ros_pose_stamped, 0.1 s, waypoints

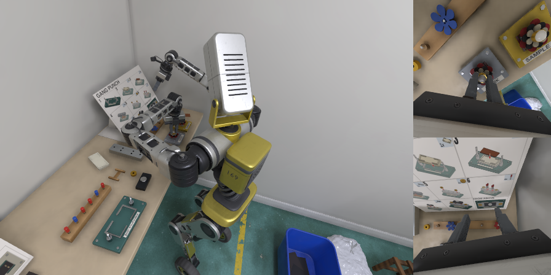R 647 -180 204, 35 24 -91, 56 -83 0, 56. L 401 -86 56, 0 0 -100, -48 -88 0, 18. Base. Camera -209 536 787, 40 -64 -65, -78 -61 13
right_pose: {position: {x: 0.6471, y: -0.1804, z: 0.2043}, orientation: {x: -0.934, y: -0.283, z: -0.208, w: 0.063}}
right_gripper: {position: 0.0561}
left_pose: {position: {x: 0.4010, y: -0.0862, z: 0.0563}, orientation: {x: 0.969, y: -0.248, z: 0.001, w: 0.002}}
left_gripper: {position: 0.0177}
base: {forward: 0.0000, left: 0.0000, turn_left: 0.000}

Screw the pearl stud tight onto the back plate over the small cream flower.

right_pose: {position: {x: 0.6471, y: -0.1800, z: 0.2044}, orientation: {x: -0.934, y: -0.283, z: -0.208, w: 0.063}}
right_gripper: {position: 0.0571}
left_pose: {position: {x: 0.4016, y: -0.0857, z: 0.0568}, orientation: {x: 0.884, y: -0.468, z: 0.001, w: -0.003}}
left_gripper: {position: 0.0079}
base: {forward: 0.0006, left: 0.0001, turn_left: 0.001}
